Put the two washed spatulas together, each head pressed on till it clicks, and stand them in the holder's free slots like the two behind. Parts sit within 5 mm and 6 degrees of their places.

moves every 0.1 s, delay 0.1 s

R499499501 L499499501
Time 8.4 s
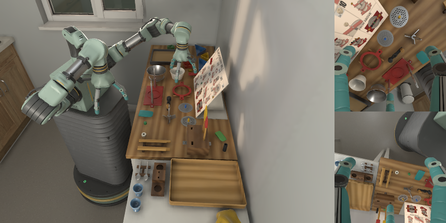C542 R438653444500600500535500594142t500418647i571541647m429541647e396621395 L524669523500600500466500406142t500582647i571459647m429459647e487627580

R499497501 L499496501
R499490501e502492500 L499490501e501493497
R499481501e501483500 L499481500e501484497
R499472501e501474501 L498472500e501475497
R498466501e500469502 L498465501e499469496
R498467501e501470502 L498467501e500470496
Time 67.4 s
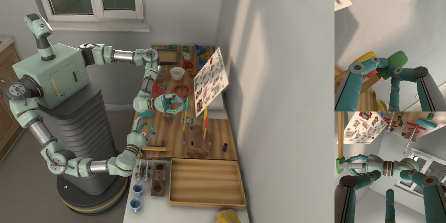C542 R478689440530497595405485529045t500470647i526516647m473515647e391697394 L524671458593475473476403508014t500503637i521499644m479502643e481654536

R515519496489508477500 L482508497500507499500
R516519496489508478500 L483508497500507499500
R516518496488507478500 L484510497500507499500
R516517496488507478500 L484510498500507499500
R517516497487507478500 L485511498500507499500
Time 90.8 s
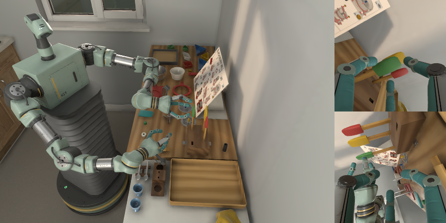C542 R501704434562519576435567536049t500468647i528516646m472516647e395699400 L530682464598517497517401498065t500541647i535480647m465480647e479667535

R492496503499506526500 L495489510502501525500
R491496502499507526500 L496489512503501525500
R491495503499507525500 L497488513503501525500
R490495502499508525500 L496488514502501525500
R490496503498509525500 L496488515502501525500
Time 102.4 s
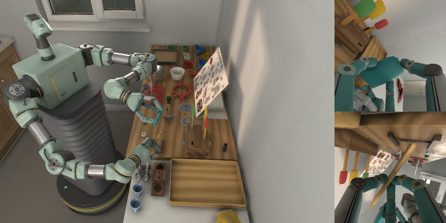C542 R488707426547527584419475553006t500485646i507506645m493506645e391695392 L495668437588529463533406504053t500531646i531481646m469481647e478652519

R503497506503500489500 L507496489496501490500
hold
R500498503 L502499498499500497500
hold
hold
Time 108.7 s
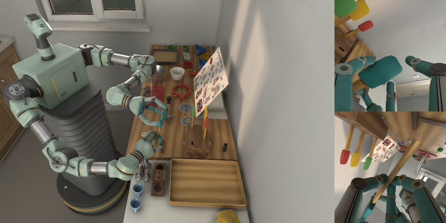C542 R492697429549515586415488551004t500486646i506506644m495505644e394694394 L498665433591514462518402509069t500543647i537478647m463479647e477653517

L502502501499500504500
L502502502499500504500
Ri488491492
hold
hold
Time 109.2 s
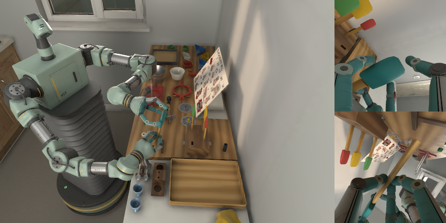C542 R492697429549515586415488551004t500486646i506506644m495505644e394694394 L499666433591517462522403509069t500543647i537478647m463479647e477653518

Lt500496500i496502500m504502500
Lt500488500i490506500m511506500
Ri489492492 Lt500488500i490506500
Lt500488500i489506500m510506500
Lt500500499i496502498m503501498
Lt500497498i492504497m508504497
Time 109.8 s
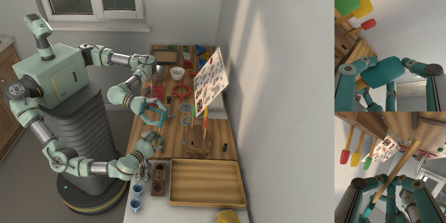C542 R492697429549515586415488551004t500486646i506506644m495505644e394694394 L499666433591517462523403509055t500534647i532482648m469482648e477653518

Lt500494496i488507495m512506495
Li489506496m511506496
hold
Lt500494499m511505497
Li489505497
hold
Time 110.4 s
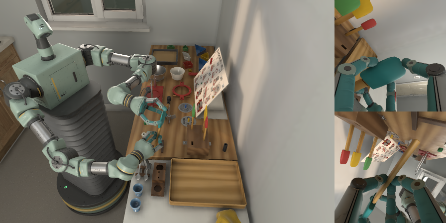C542 R492697429549515586415488551004t500486646i506506644m495505644e394694394 L499666433591517462523403509054t500534646i531483646m469483646e477653518

hold
Rt500507497i494496497m505496497
Rt500501500i499500500m501500500
Rt500498500i501501500m499501500
Rt500497500i502501500m498501500
Rt500496499i503501499m497501499
Rt500492500i509504501m491504501
Rt500485500i517508502m482509502
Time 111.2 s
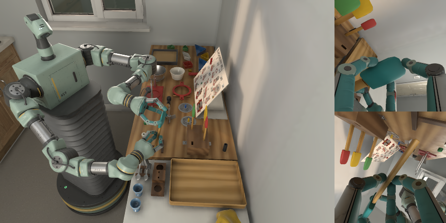C542 R492697429549515586415488551010t500482646i508507644m493507644e394694394 L499666433591517462522403509054t500534646i531483646m469483646e477653518

Ri517508502m482508502
Rt500492500
Ri507503501m493503501
hold
hold
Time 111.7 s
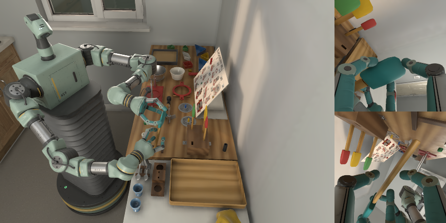C542 R492697429549515586415488551046t500468647i526515646m474515646e394694394 L499666433591517462523403509054t500534646i531483646m469483646e477653518

R498498500m499500500
R497498498m499500500
R495497494
R492496490 L500498501i488504497m511504497
R490495486 L503497503501499500500
R489495484 L509496506502497498500
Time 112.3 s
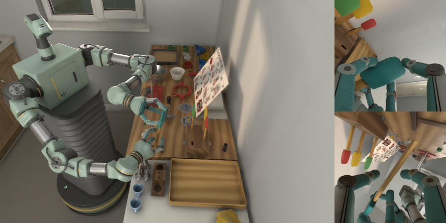C542 R491697427549515586415488551048t500468647i528516647m472516647e393693393 L499666433591517462523403509054t500534646i531482646m469483646e477653518

R488495483 L519493509502495497500
R489495484 L530489511503492494500
R490495485 L542485510504490493500
R491495487 L550483509505488492500
R491496487 L557482506505487492500
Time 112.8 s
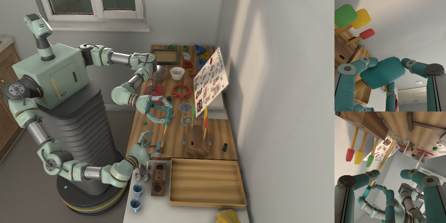C542 R487695420549515586415488551048t500468647i528516647m472516647e390692389 L508664435594514469517402508054t500533646i531482646m469483646e478651519

R491496488 L559484503505487492500e495483486
R492496489 L558487501505488493500e493486480
R493497491 L552492500505489493500
R494497494 L543496500504490494500
R496497497 L531500500503492495500
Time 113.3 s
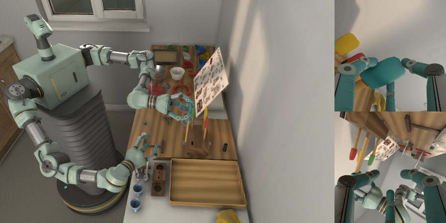C542 R484694415549515586415488551048t500468647i528516647m472516647e388692386 L531658436599505487506400502054t500533646i531482646m469483646e476645514

R497497499 L519501500502495497500
L509501501
hold
L500499502
hold
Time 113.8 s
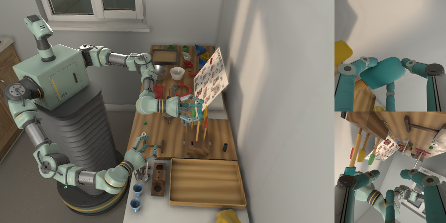C542 R483694413549515586415488551048t500468647i528516647m472516647e387691386 L540659436600501494501400500054t500533646i531482646m469483646e474646509

hold
L499502502
L499505502500499500500
L499510502
L499514502
L499517502
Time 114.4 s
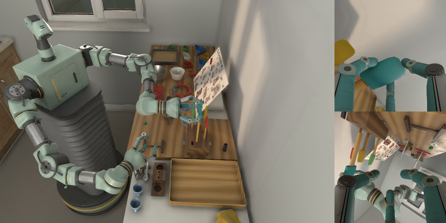C542 R483694413549515586415488551048t500468647i528516647m472516647e387691386 L540661436600501495501400500054t500533646i531482646m469483646e474647509

L499517502
L499514501
L499511501
hold
Lm512503497
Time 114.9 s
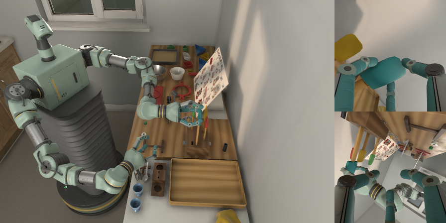C542 R483694413549515586415488551048t500468647i528516647m472516647e387691386 L541667436600501495501400500054t500534646i531483646m469484646e474652508

hold
L499503501501500501500
hold
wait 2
L499506502500500500500t500485495i481506494m520505494
L499509502t500477491i472512488m529511488
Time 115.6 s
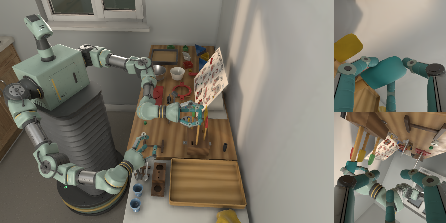C542 R483694413549515586415488551048t500468647i528516647m472516647e387691386 L540667436600501495501400499054t500535646i531483646m469484646e474652508

L499515502500500499500t500476491i471513487m530512487
L498520501500500499500i471512487
L499523501m530510487
L499521501500500500500
L500518501i472512487m529512487
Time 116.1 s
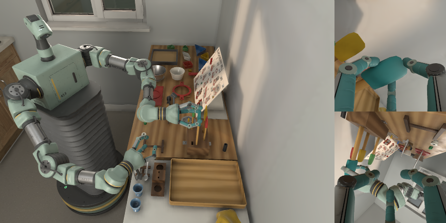C542 R483694413549515586415488551048t500468647i528516647m472516647e388691386 L540669436600497495497400500052t500536646i530486645m470487646e473655507

L500515501
L501510501
L500507501
L500506501
hold
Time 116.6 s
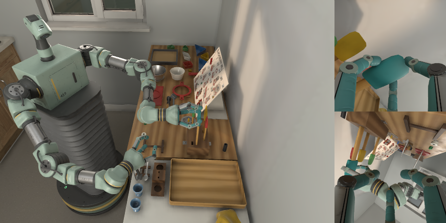C542 R483694413549515586415488551048t500468647i528516647m472516647e388691386 L540669436600496496496400500053t500539647i531490645m470491645e473655507

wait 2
Lt500476493i477507492m524506491
Lt500480494i480504494m520504493
L499506502t500482495i483503495m517502495
L499505502t500484496i485502496m515501496
L498500501500501501500t500485496i486501496m514501496
L497495500501501499500t500486497i487501497m513501497
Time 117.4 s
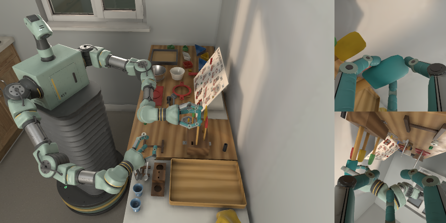C542 R483694413549515586415488551048t500468647i528516647m472516647e388691386 L540669436600497495497400500054t500539647i531489645m469489645e473655507

L490491498503501496500t500487497i488501497m512501497e499495496
L481489495505501491500t500489497i489502497m511502497
L470491491507501486500
L462494488509500482500t500493498i489506497
L458498487510500481500i488506496m512506496
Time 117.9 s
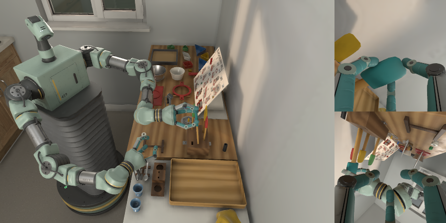C542 R483694413549515586415488551048t500468647i528516647m472516647e387692386 L535667434599488494488401494053t500534646i531484646m469485646e473654507

L458501488510500481500
L465501490508500484500t500494499
L475501493505500488500i488506497m512505497
L485499497503500493500i489506497
L492499500
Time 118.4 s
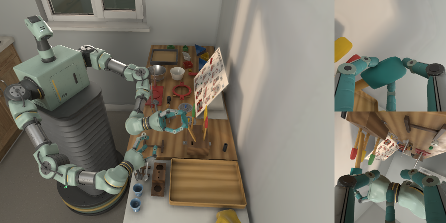C542 R483694413549515586415488551048t500468647i528516647m472516647e387692386 L521667429594467491466407484053t500535646i531484646m469485646e470662502

hold
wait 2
L500500501
L500502501500499501500
L499504501500499503500
L499506502500499504500
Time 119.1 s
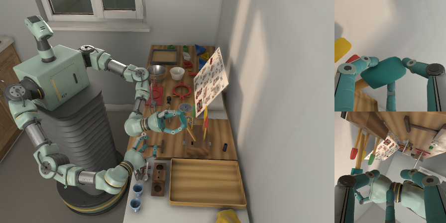C542 R483694413549515586415488551048t500468647i528516647m472516647e387692386 L520667429594466491465408483053t500535646i531484646m469485646e470663501

L499507502
L499508502
L498507501
L497506500
L495504498t500495499i488506496m512506496
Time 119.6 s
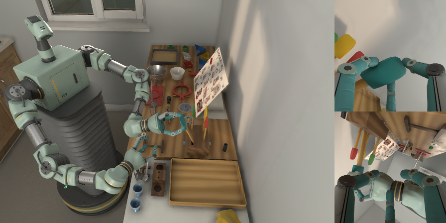C542 R483694413549515586415488551048t500468647i528516647m472516647e387692386 L519670429595469492468407482053t500535646i531484646m469485646e469665500

L494502496
L495500496499500502500
L500498498498500504500
L510496505495500509500
L521494512492500514500
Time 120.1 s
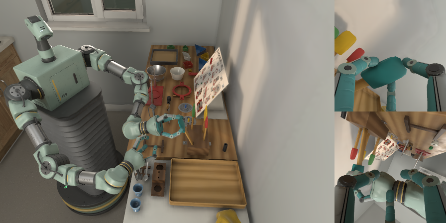C542 R483694413549515586415488551048t500468647i528516647m472516647e387692386 L518672427595471492470406483053t500535646i531485646m469485646e468666499

L530494519490500518500
L534494522489500519500
L532496521491500517500e511480520
Re504497502 L526497517493500514500e508482515
L516498512495500509500
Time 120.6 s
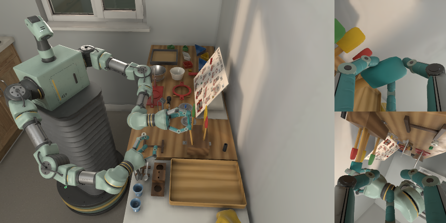C542 R483694413549515586415488551048t500468647i528516647m472516647e387692386 L529671433599491494491401494053t500535646i531485645m469485646e472660505

hold
hold
hold
Li487504497
hold
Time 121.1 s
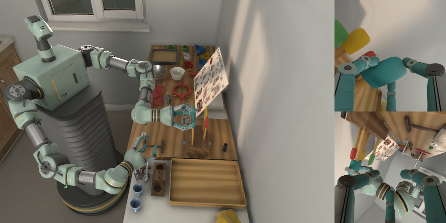C542 R483694413549515586415488551048t500468647i528516647m472516647e387692386 L534671435600499494499400498053t500535646i531485645m469486646e473657508

Re504492504 L500499502
L502501503499500501500
L504505504499500502500
L505512505498500503500
L505518505
L503520504
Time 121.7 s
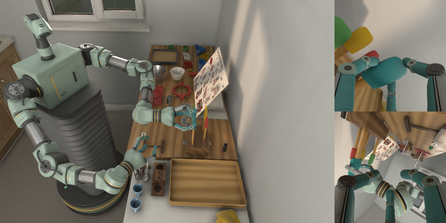C542 R483694413549515586415488551048t500468647i528516647m472516647e387691386 L535674436600501495501400499053t500535646i531485645m469486646e474657508

L500518502
L499514502
L499508501t500497500i494502499m506502499
Lt500499500i499500500m501500500
Lt500501500i501499500m499499500
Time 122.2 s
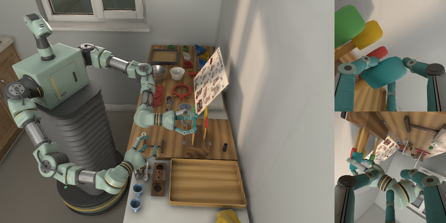C542 R483694413549515586415488551048t500468647i528516647m472516647e387691386 L536680436600502495502400500054t500536647i531485646m469486646e473661508

Lt500503500i502499500m498499500
Lt500504500i503498500m497498500
L498498502t500508500i506496500m494495500
Li505495500m495495500
Li504496501m496495501
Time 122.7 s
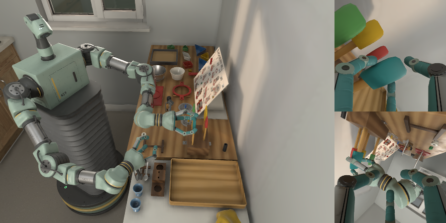C542 R483694413549515586415488551048t500468647i528516647m472516647e387691386 L536680436600502494502400500065t500542647i536482646m464482646e473661508

Li502497501
hold
Lm500499500
hold
hold
L498499501
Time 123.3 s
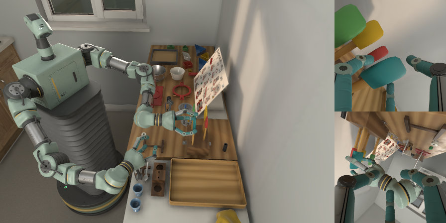C542 R483694413549515586415488551048t500468647i528516647m472516647e387691386 L536680436600502494502400500073t500545647i539478647m461478647e473661508

L497499501
L494499502
L490498502
L483498502
L475498501
L465499500
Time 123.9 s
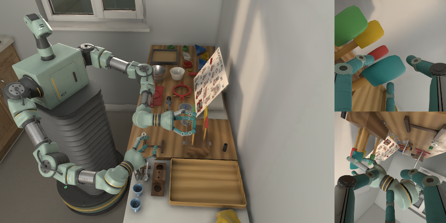C542 R483694413549515586415488551048t500468647i528516647m472516647e387691386 L533680437600502494502400500073t500545647i539478647m461478647e473662509

L456499498e496513496
L452499496500500500500
L454498495
L462498496
L473498497
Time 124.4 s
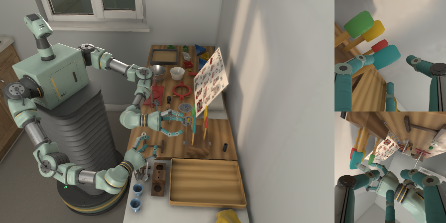C542 R483694413549515586415488551048t500468647i528516647m472516647e387691386 L517681435600502494502400500073t500545647i539478647m461478647e472668507

L484498499
hold
L497499501
hold
hold
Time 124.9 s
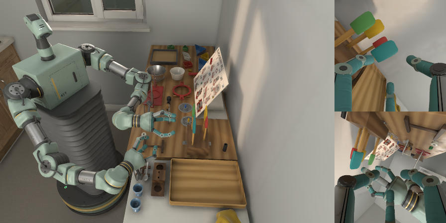C542 R483694413549515586415488551048t500468647i528516647m472516647e387691386 L511680434600502494502400499073t500545647i539478647m461478647e470672505

hold
hold
hold
hold
hold
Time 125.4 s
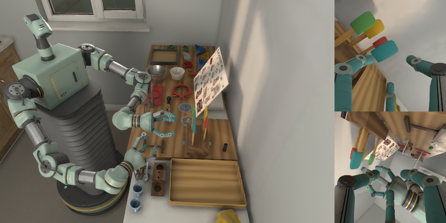C542 R483694413549515586415488551048t500468647i528516647m472516647e387691386 L511680434600502494502400499073t500545647i539478647m461478647e470672505

hold
hold
hold
hold
hold
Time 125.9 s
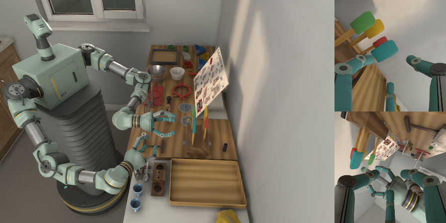C542 R483694413549515586415488551048t500468647i528516647m472516647e387691386 L511680434600502494502400499073t500545647i539478647m461478647e470672505

done
